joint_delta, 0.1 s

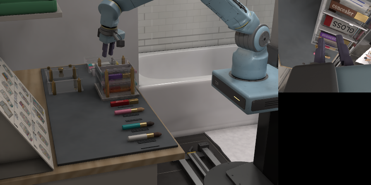R joints -22 47 -44 80 9 65 18, 675 -58 185, 13 -17 -98, -85 -52 -2, 23. Torso joints 505. Base. Camera 967 1447 665, -25 -89 -39, -96 28 -1

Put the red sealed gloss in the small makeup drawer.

R458540429471511566634500
